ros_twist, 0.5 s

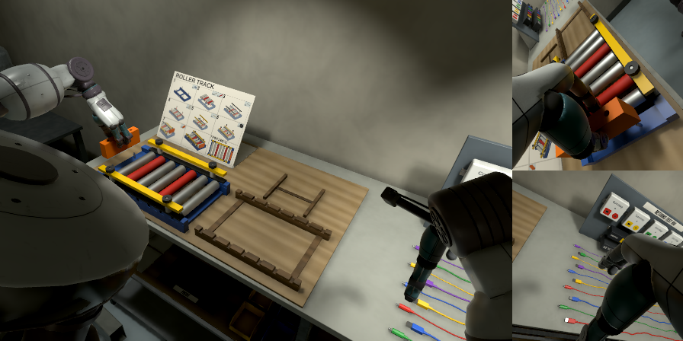R 635 -256 321, 0 0 -100, 100 0 0, 119, tips 21 -14 152, 30 130 154, 6 130 155. L 508 773 155, 16 16 -97, -27 96 11, 23, tips 21 -37 153, 30 -79 155, 6 -81 154. Base. Camera 128 -288 795, 59 55 -59, 72 -70 6

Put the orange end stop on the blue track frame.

right_twist: {linear: {x: 0.000, y: 0.000, z: 0.000}, angular: {x: 0.00, y: 0.00, z: 0.00}}
right_gripper: {position: 0.119}
right_thumb: {thumb_x: 0.000, thumb_y: 0.000, thumb_z: 0.000}
right_index: {index_x: 0.000, index_y: 0.000, index_z: 0.000}
right_middle: {middle_x: 0.000, middle_y: 0.000, middle_z: 0.000}
left_twist: {linear: {x: -0.003, y: 0.002, z: -0.046}, angular: {x: 0.00, y: 0.00, z: 0.00}}
left_gripper: {position: 0.008}
left_thumb: {thumb_x: 0.000, thumb_y: 0.000, thumb_z: 0.000}
left_index: {index_x: 0.000, index_y: 0.000, index_z: 0.000}
left_middle: {middle_x: 0.000, middle_y: 0.000, middle_z: 0.000}
cmd_vel: {linear: {x: 0.000, y: 0.000}, angular: {z: 0.000}}
